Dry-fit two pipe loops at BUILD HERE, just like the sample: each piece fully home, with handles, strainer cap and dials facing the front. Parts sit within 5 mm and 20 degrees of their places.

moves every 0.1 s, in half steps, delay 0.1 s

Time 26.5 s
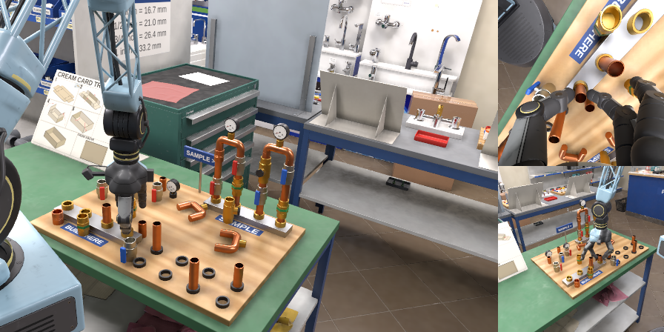C526 R437662489498600502487498599022t500476675i530596675m500521678r470597675e436485446

Ri500520489r500520488
Rt500497501i500519488m500503500r500518488
R500492500t500497500i500514490m500502500r500514490
R500476500i500509493m500502500r500509493
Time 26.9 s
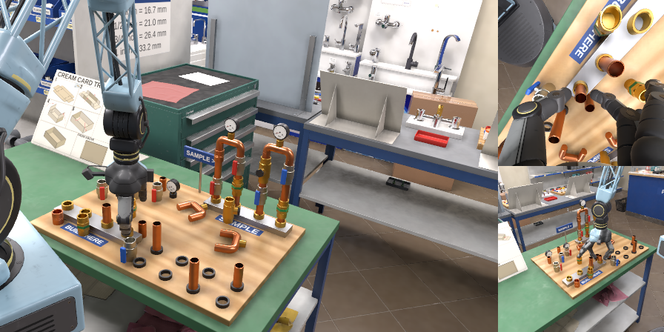C526 R437662490498600502487498599033t500470676i530619662m500527678r470619662e436485445

R510458494t500498500i500506495r500506495
R527446485
R554448472m500501500r500504496
R585458456r500504496
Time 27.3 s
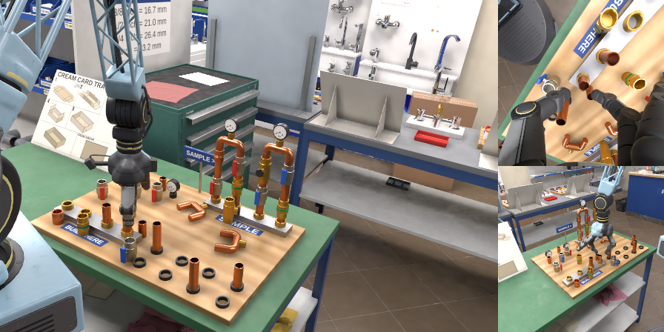C526 R443651486499600502487498599037t500469676i530624658m500529678r470622660e439477436

R605470445
R615480439r500504496
R616488437498500499500
R615494439
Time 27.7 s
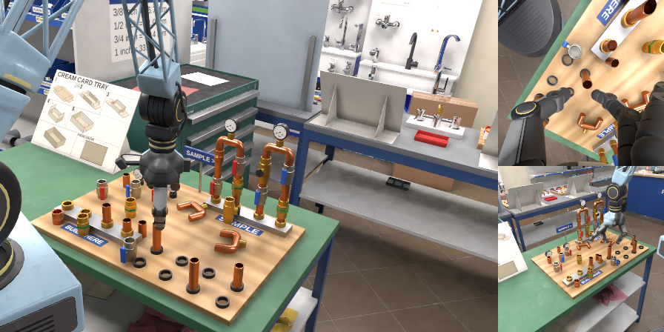C526 R467647474499600502486498599037t500469676i530624657m500529678r470622660e453473424

R615498439
R617502440
R613506440499500498500
R606510443
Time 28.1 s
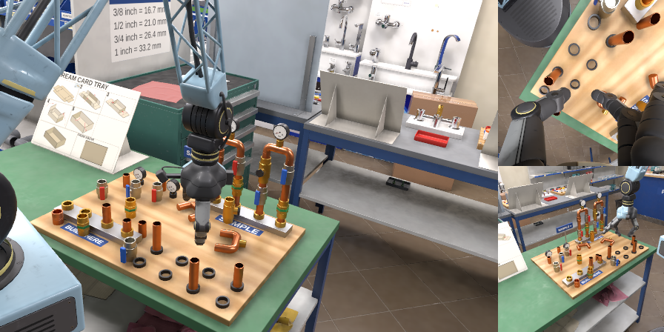C526 R492647461499600501486498599037t500469676i530624657m500529678r470622660e468474414

R593514451
R578518460
R554524470
R530526483
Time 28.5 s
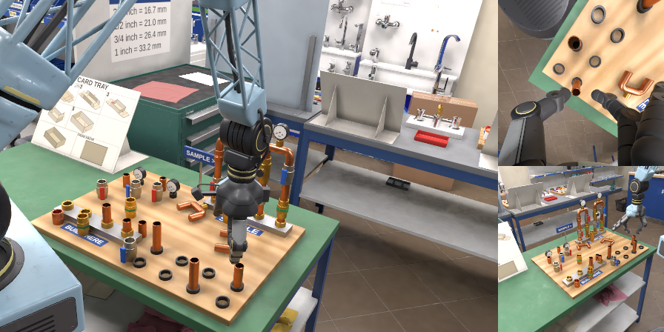C526 R509651453499600501486499599037t500469676i530624657m500529678r470622660e479478409

R512522493
hold
hold
hold
